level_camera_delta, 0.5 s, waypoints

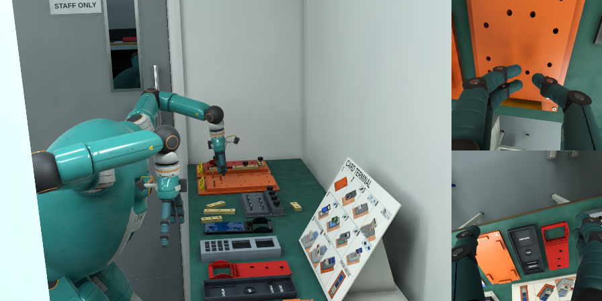R -157 549 1335, 0 100 1, 12 -1 99, 126, tips 0 -75 146, 12 74 147, -12 74 147. L -34 645 2156, 10 99 10, 10 9 -99, 13, tips 0 16 145, 12 -15 146, -12 -13 146. Base. Camera 720, -1 25 97, 100 4 0

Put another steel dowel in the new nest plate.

R500500500 L582509326496515504502t500501500i500500500m500498501 B500500500
